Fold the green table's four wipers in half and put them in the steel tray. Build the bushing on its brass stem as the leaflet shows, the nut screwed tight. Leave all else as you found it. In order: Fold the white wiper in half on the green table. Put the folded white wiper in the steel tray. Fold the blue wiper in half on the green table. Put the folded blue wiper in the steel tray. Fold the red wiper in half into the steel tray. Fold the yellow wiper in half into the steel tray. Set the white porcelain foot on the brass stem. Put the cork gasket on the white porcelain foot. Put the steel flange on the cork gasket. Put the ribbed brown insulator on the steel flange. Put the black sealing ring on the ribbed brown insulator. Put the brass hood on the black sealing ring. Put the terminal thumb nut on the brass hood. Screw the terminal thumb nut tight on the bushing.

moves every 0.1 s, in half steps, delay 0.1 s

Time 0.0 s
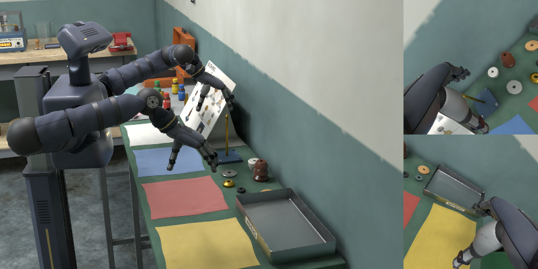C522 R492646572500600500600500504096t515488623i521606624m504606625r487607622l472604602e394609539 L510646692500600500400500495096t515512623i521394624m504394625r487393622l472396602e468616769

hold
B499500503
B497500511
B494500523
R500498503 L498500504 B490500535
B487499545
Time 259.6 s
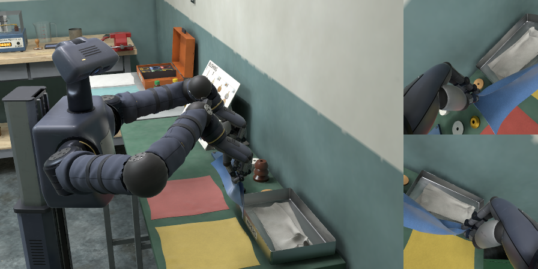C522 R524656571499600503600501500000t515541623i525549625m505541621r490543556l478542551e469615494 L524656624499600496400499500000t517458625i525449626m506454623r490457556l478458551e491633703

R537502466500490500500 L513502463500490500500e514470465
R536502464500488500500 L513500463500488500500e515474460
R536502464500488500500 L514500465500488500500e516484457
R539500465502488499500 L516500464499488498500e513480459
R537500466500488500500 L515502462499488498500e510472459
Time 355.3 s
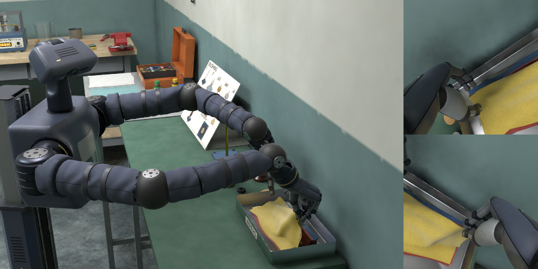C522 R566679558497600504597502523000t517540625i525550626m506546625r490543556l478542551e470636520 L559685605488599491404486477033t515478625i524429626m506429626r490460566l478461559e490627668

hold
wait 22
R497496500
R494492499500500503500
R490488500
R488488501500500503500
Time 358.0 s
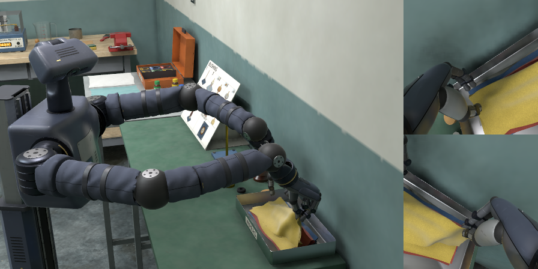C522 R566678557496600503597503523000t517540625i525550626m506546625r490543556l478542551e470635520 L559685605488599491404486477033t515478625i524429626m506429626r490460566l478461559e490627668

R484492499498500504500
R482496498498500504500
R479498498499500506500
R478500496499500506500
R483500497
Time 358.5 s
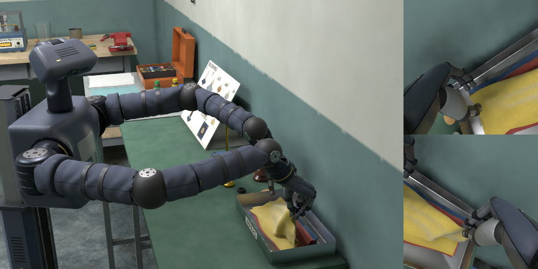C522 R561676557493600502597506523000t517540625i525551626m506547625r490543556l478542551e469634517 L559685605488599491404486477033t515478625i524429626m506429626r490460566l478461559e490627668

R489504495500500503500
R496512498
R500518500
R506518501
R510514500
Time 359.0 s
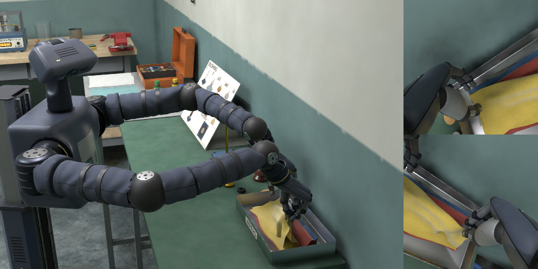C522 R559678557491600502597509523000t517540625i525551626m506547625r490543556l478542551e468635515 L559685605488599491404486477033t515478625i524429626m506429626r490460566l478461559e490627668

R511510502
R508506501
hold
hold
hold
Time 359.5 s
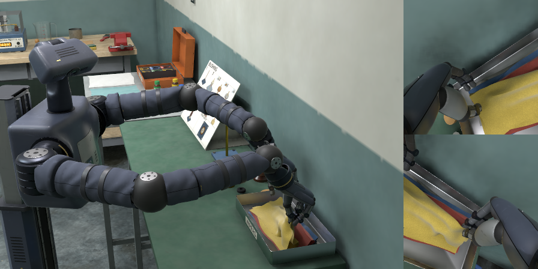C522 R561681557491600502597509523000t517540625i525551626m506547625r490543556l478542551e469636517 L559685605488599491404486477033t515478625i524429626m506429626r490460566l478461559e490627668

hold
hold
hold
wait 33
R503500500
R506502501i492477488
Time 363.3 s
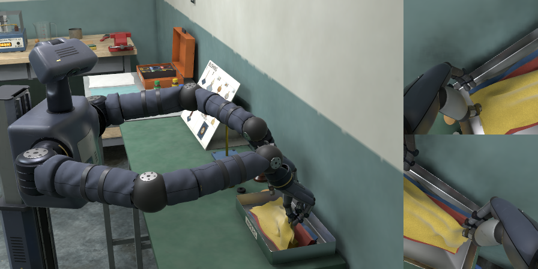C522 R561681557491600502597509523000t517540625i525551626m506547625r490543556l478542551e469636517 L559685605488599491404486477033t515478625i524429626m506429626r490460566l478461559e490627668

R510504503502498499500
R512506503500498497500
R514508502500500497500
R514510502500500497500
R514510502502500496500
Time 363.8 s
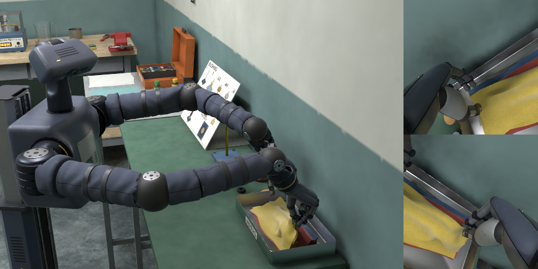C522 R564683557492600502597507523000t517541625i524551626m506546625r490543556l478542551e470637520 L559685605488599491404486477033t515478625i524429626m506429626r490460566l478461559e490627668

R514510502
R514510502500500497500
R514510502500500497500
R514512502500500497500t504544473
R514514502500500497500
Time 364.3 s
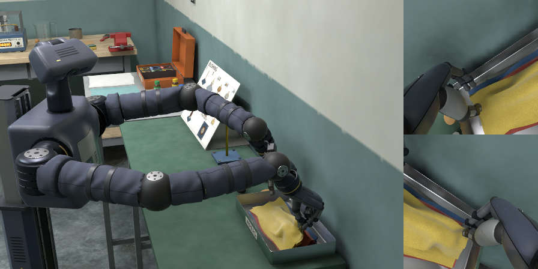C522 R568685558495600503597504523000t518541625i525551626m506546625r490543556l478542551e472639524 L559685605488599491404486477033t515478625i524429626m506429626r490460566l478461559e490627668

R512514503
R511512502500500497500
R510512503
R510512503m497481486
R507508503
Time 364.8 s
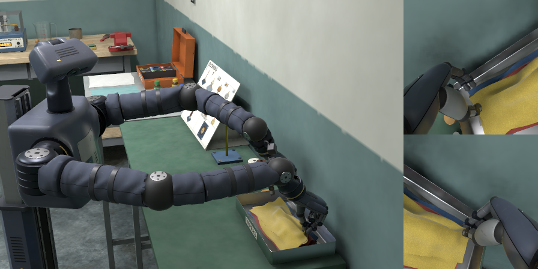C522 R571689558496600504597503524000t518541625i525551626m506546625r490543556l478542551e473641528 L559685605488599491404486477033t515478625i524429626m506429626r490460566l478461559e490627668

R504506502
hold
hold
hold
hold
R500500500
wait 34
R498500501498500501500
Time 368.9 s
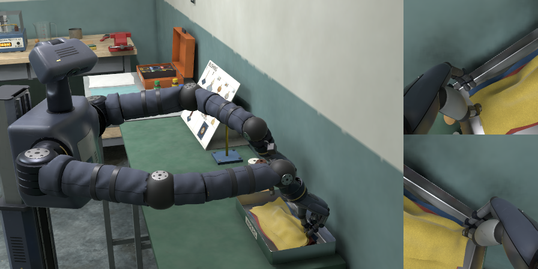C522 R572690559496600504597503524000t518541625i525552626m506546625r490543556l478542551e474642530 L559685605488599491404486477033t515478625i524429626m506429626r490460566l478461559e490627668

R495502503498500504500
R495502503499500506500
R494502502499500506500
R492502503498500504500
R492504503498500504500
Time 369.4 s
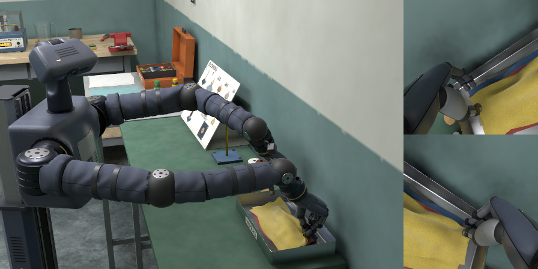C522 R571691559493600503597507523000t518541625i525552626m506546625r490543556l478542551e474642532 L559685605488599491404486477033t515478625i524429626m506429626r490460566l478461559e490627668

hold
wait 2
Rt503539477i493479490m498484488l500499501
Rt500520490i497495497m499498495r500498503l501498502
Rt498495498i499509499m500515500r500498505l501499505
Rt497485500i499514499m501519501r500498509l501499505
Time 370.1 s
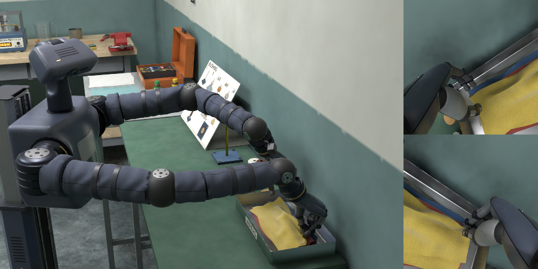C522 R570691559491600502597508523000t518542624i525553626m506546625r490542556l478541552e474642532 L559685605488599491404486477033t515478625i524429626m506429626r490460566l478461559e490627668

Rt496481501i499513499m501521502l500499504
Rm501512501l500500502
Rt499495500i500503500m500504500r500500502l500500502
Ri500499500m500499500
Rt500502500
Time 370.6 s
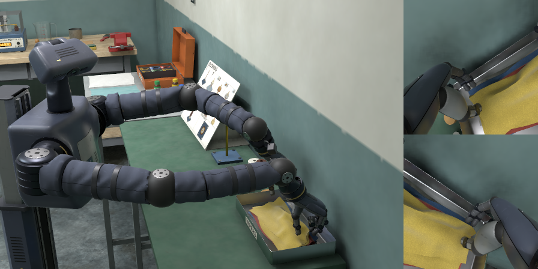C522 R570691559491600502597508523028t515525624i523568626m506569625r490540565l478540557e474642532 L559685605488599491404486477033t515478625i524429626m506429626r490460566l478461559e490627668

Rl500500501
hold
hold
Rl501499501
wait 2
R501496502
R503492500
R503486500502500499500
